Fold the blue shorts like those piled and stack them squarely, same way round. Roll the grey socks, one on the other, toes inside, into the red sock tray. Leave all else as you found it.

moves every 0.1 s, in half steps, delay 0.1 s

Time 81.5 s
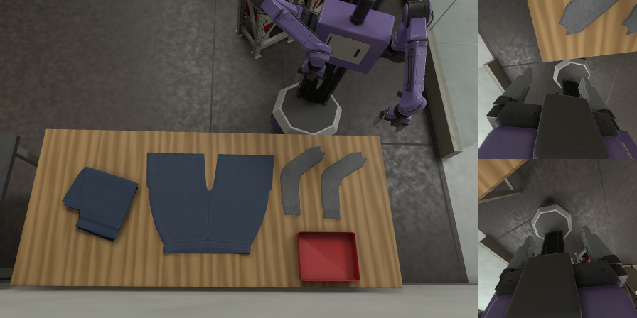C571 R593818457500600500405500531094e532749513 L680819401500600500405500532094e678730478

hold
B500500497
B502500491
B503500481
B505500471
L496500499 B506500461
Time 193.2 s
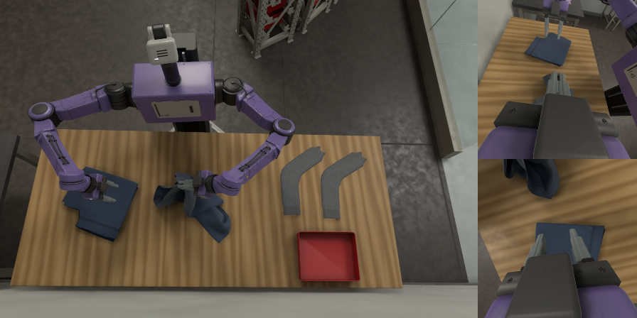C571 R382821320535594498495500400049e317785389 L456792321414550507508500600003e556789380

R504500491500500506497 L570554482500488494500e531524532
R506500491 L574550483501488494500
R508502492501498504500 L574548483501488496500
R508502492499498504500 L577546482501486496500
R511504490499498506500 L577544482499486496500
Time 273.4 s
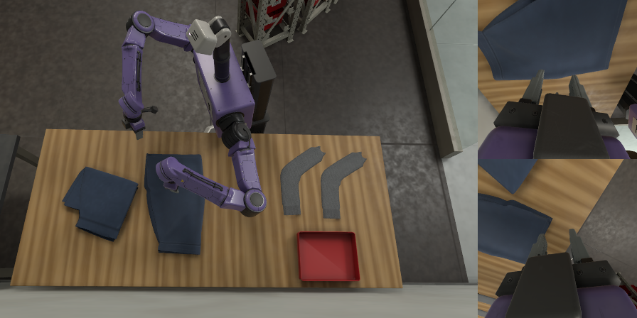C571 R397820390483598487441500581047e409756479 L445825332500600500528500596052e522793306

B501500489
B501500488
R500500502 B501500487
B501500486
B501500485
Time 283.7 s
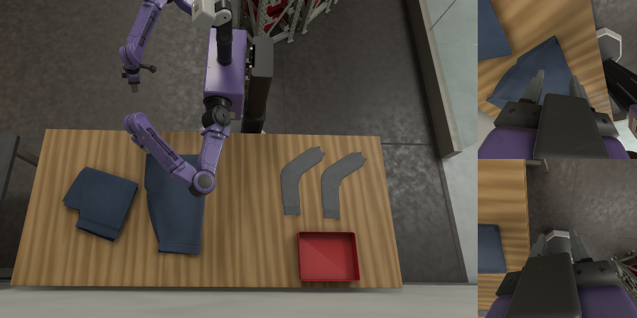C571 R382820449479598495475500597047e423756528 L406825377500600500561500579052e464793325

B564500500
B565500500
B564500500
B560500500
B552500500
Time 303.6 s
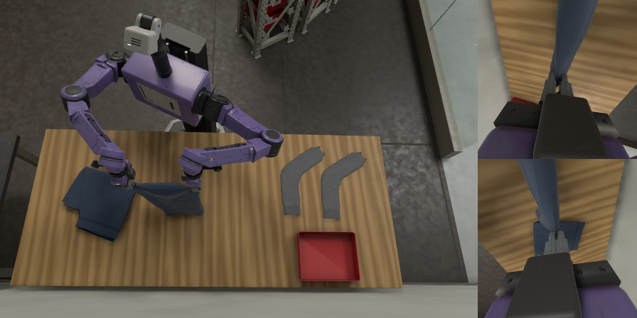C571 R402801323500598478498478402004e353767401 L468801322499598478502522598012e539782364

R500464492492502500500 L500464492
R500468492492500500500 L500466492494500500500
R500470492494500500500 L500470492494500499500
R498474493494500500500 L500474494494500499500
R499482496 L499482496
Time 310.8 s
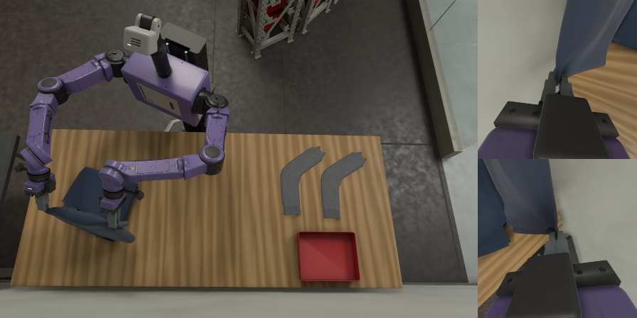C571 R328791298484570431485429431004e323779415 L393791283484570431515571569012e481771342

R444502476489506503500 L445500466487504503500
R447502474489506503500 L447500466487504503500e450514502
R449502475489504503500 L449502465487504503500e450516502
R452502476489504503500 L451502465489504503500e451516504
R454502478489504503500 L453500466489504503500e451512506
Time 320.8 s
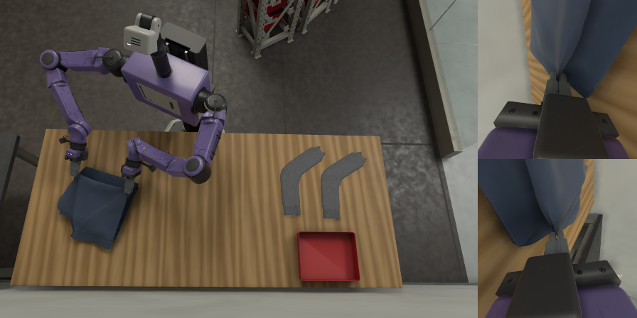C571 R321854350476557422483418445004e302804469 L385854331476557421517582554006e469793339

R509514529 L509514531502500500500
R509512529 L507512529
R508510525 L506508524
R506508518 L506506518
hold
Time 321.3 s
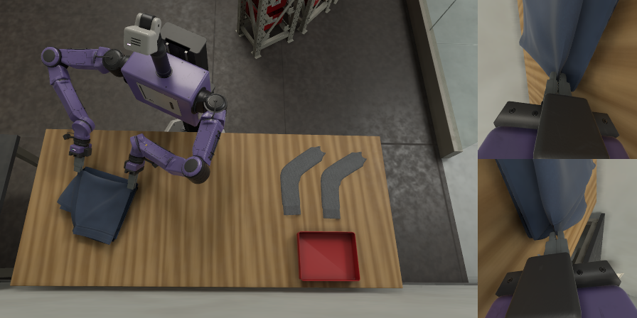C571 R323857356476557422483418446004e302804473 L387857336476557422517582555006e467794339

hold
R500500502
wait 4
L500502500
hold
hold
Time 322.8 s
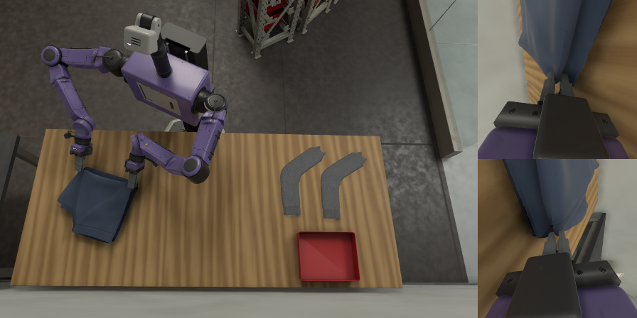C571 R323857356476558422483418445008e302804473 L387857337476557422517582555014e467794339

R499490496 L499490496
R499490496500500500507 L499490496502500500506
R499490498 L499490498
R500490498502500499506 L499490498502500499506
R500490500 L500490500
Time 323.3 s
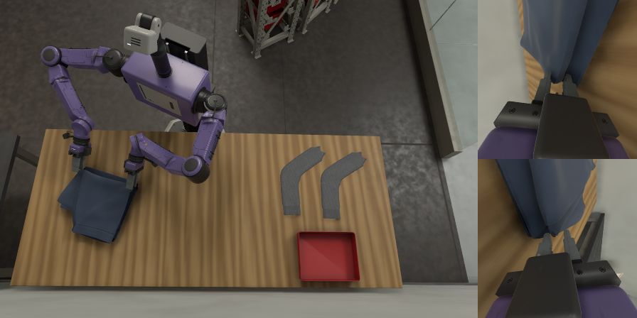C571 R323855355476558422483418445032e302803472 L387855336476558422517581556032e468793339

hold
R502494507502500499500 L502494507502500499500
R503496513504500499500 L505496514504500499500e504504499
R507496522504500499500 L507496522504500499500
R511498532506500500500 L511498532504500499500
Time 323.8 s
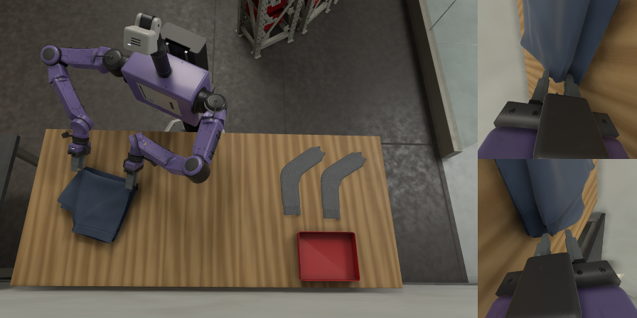C571 R323854357476560423482420443032e302802474 L387854337476560423518580557032e468792339

R513500538 L513498540504500499500
R514500543506500500500 L514498545506500500500
R512498542505500497500 L513498540507500498500
R512496536507500498500 L510498535507500498500e493498502
R508494527511500497500 L508494525509500496500
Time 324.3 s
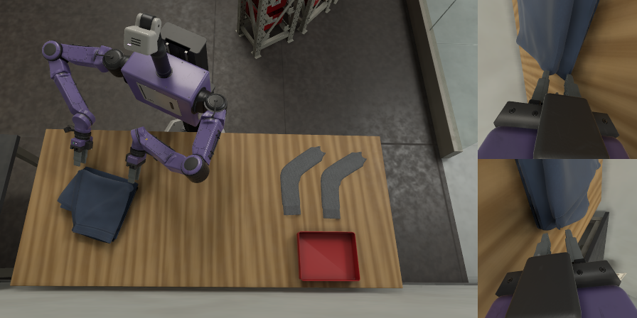C571 R326853364477563426481422440032e304801480 L390853345477563426518578560032e467791339

R506490518516500496500 L505490520516500496500
R503480513520500495500 L505480512520500495500
R504470509522500493500 L503472511522500493500
R504462509522500493500 L504462509522500493500
R502458507525500492500 L502458507524498494500e521484497
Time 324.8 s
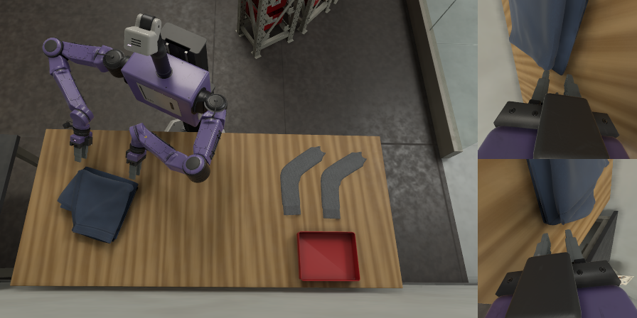C571 R327850368479572434479430432032e303800480 L391850348479572434521570569032e470788339

R501458504524506487500 L501456504528492497500
R500458502525514482503e491486463 L500458502531482501503
R497458497526522478500e493490455 L499458496533474506500
R494456492527526476500 L496456491535470509500
R491454487525528475500 L493452486535468509500
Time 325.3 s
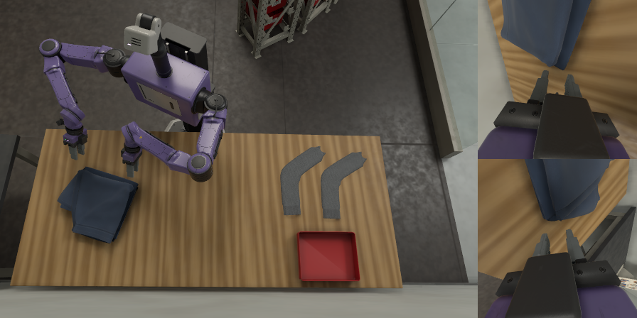C571 R326841369483584448466446423035e302797473 L391841349485584448514554583035e474785339

R490452483525528473500 L492452484535468509500
R488452481525528473500 L489452479535468509500
R487452476525528473503 L487452478535468509503e506488501
R486452474525528475500 L485452476535468509500e504492501
R488452474525528475500 L483452475533468508500
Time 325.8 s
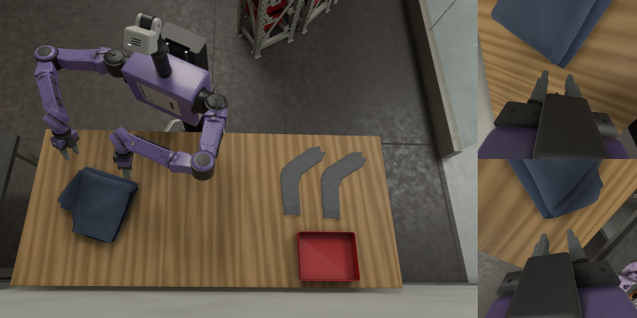C571 R324832365492594467443468425038e302792460 L389832345489594467490532594038e476781339

R490454475524526477500 L483454477533468508500
R491456477522526477500 L483456479533470508500
R495456478522526477500 L482458483533470510500
R497458479520526478503e515474450 L481460485531470510503
R499462481515530483500e513480456 L483462485521468507500
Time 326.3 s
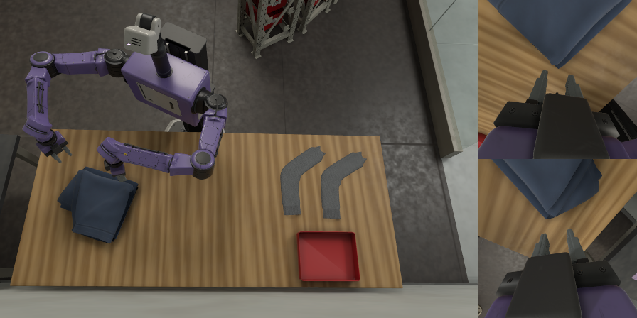C571 R322822360504599484425492434040e304786448 L385823341489599488468508594039e475778340

R499466481509536490500 L483466485511464505500
R499468481501540494500 L483468487503462503500e483478510
R498470483499542498500 L482470489501462502500
R500472484498542500500 L482470489499464504500
R500472484498542500503 L483472487498466501503
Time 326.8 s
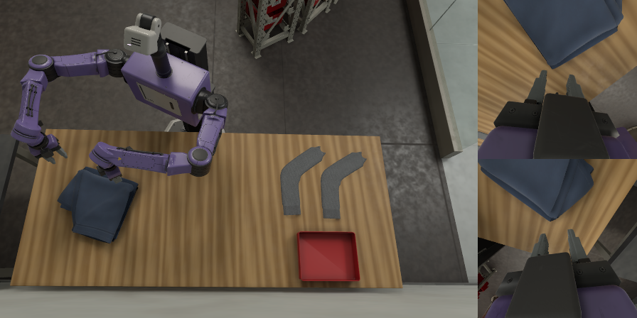C571 R322816356507599486411500455041e306782444 L382816338488599492445500584041e471774342

R502474484498540500500 L482474489498466501500
R501476486498538500500 L484476490498466501500
R501478488498536500500 L483478494500468502500
R501480488498534500500 L483480494500470502500e481484512
R501482488498532500500 L483482494500474502500e479488511
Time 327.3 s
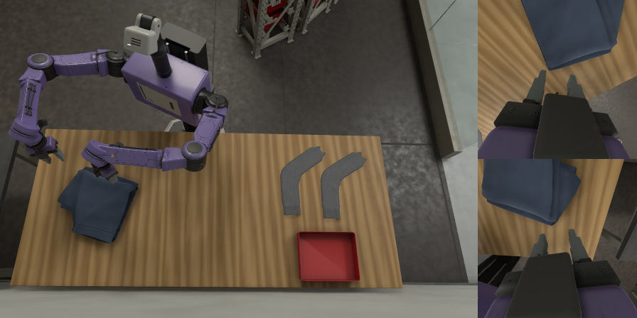C571 R322811353503599484402500481044e308777442 L378811336489599488427500568044e467768345

R501484488498530500500 L485484494498474501500e481488512
R502486490498526500500 L485486494498476501500
R502486490498524500500 L486486497498478501500
hold
L496494499
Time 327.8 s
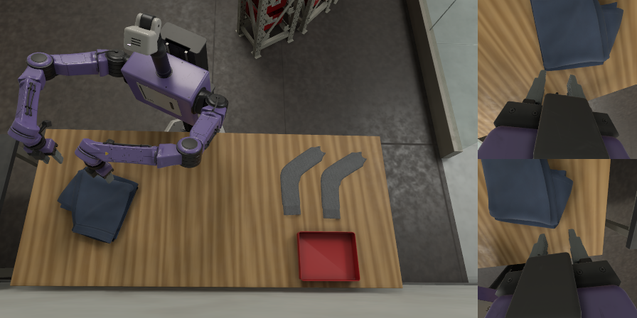C571 R322807351500598483400500501044e309774441 L375808335491598485416500555044e463766348

hold
hold
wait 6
B500500502
B499500509
B497500518
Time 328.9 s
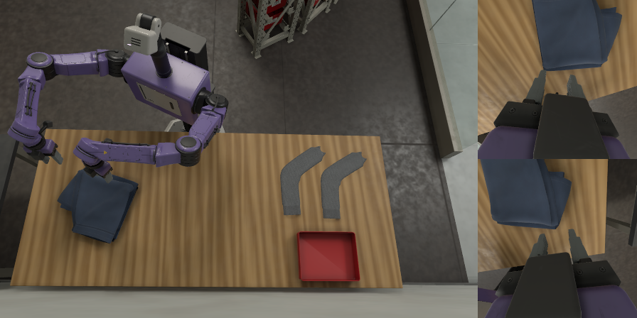C571 R322807350500598482400500503044e309774440 L375807335491598485415500553044e464765348

R502500500 B495500529
R504500499 L504498499 B493500538
R504500499 B492500547
L504500499500498500500 B491500555
R502500499 B490499562
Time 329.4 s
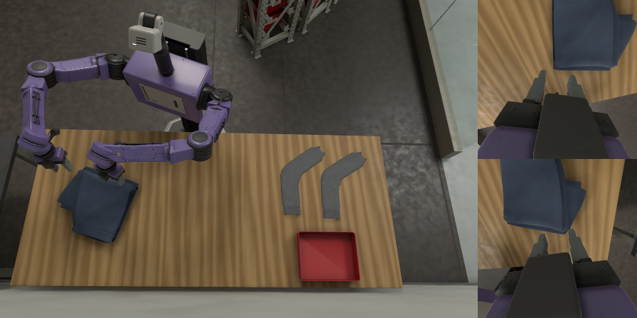C571 R338807339502598482401500490044e314774424 L392807330493598484409500542044e480765357

B489499568
B488499573
R504498501 B487499578
B486499581
L502498500 B486499583
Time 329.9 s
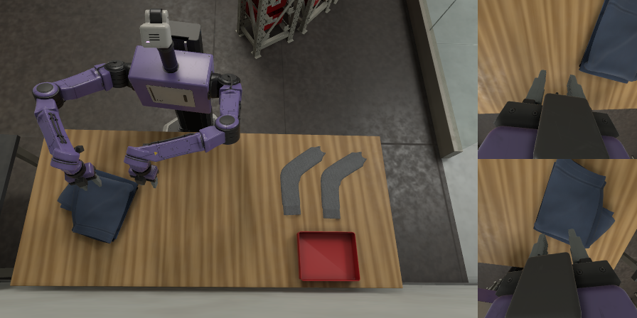C571 R373808323507598484407500464044e328774398 L428807328498598483401500515044e506765378

B486499583
B486499583
B486499582
B487499579
B487499575
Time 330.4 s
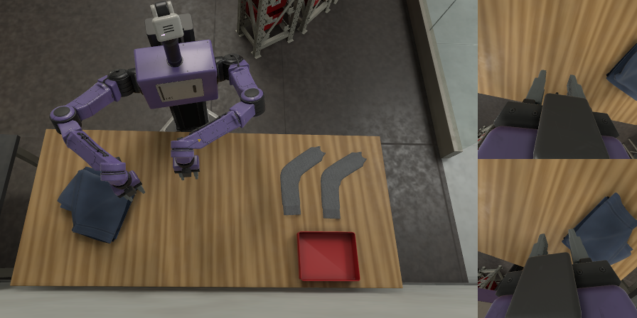C571 R417807317511598486422500438044e352774375 L468807338503598483401500485044e528765409

B488499569
R498500500 L498500501 B489499563
B491499556
B492499548
R498500500 L499500498 B493500540
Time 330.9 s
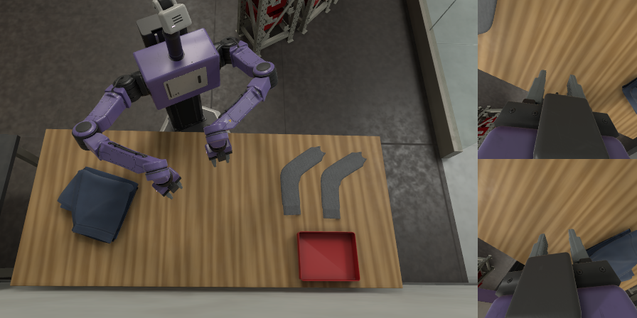C571 R452807321514598489439500421044e373774363 L495807354507598484407500462044e537765435

B495500531
R496500499 L496500499 B497500522
R496500499 B498500511
L497500497 B499500506
R496500499 B501500509
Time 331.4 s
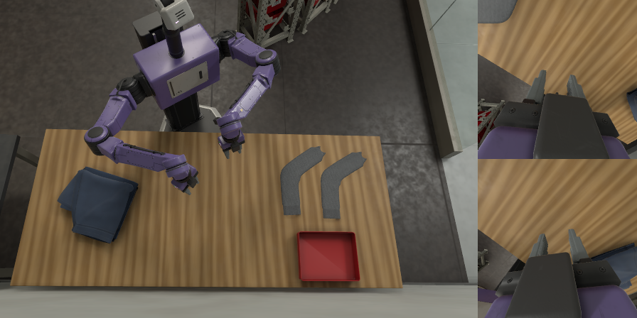C571 R463807325515598491445500416044e380774360 L504807361508598484411500455044e538765444

Re500506498 B502500518
L504500501 B503500529
R506500501 B503500539
B504500548
L501500502 B505500556
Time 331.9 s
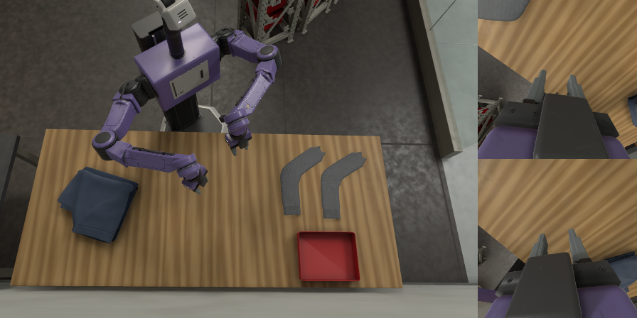C571 R478807327516598492454500411044e394775353 L515807367510598485416500446044e542765454

L501500502 B506500563
R502500500 B506500570
R504500501 B507500575
B507500579
B507500582
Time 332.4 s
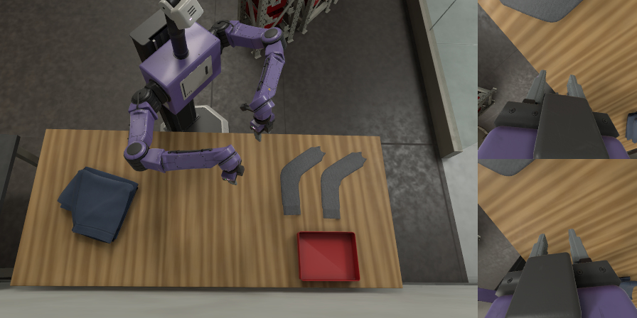C571 R516807339517598496477500403044e429775344 L542807388513598488431500427044e546765480

L500500502 B507500584
B508500584
B508500583
B507500581
B507500578
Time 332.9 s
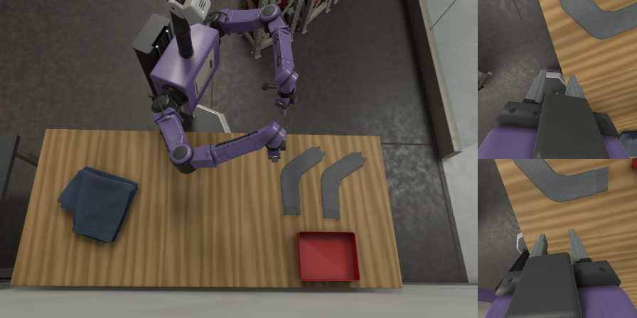C571 R555807367517598502507500400044e471775345 L566807421516598492456500410044e542765510

B507500573
B506500567
B505500560
B505500552
L499498498 B504500543
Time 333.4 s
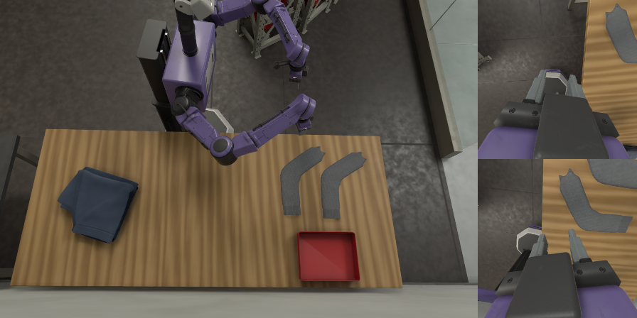C571 R580807397516598506531500405044e503775355 L577807452517598497480500402044e533765531

R499500498 B503500534
R497500497 B503500524
B502500514
R497500495 L499500496 B503500505
B509500500
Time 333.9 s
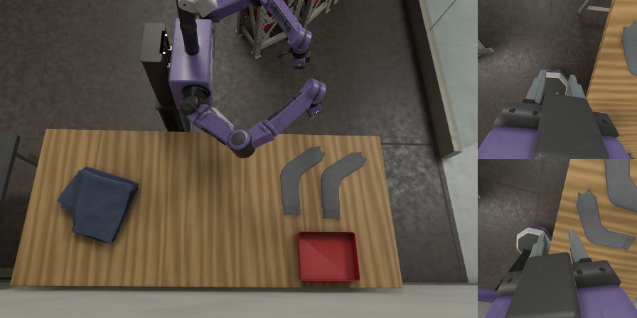C571 R588807410516598507540500409044e513775360 L580807465518598498489500401044e530765538

B521500499
B535500500
B546500502
B555500502
B561500502
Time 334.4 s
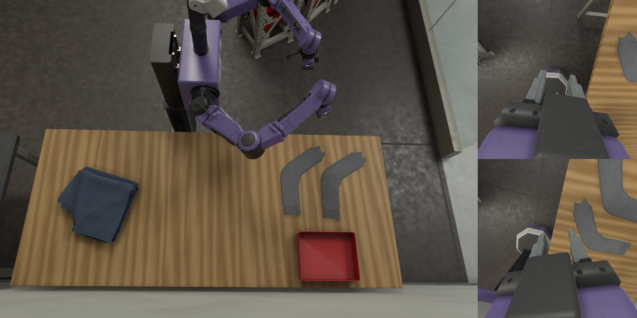C571 R603807409516598507540500408044e531775359 L596807463518598498489500401044e549765537

B565500501
B565500501
B563500501
B558500500
B551500500
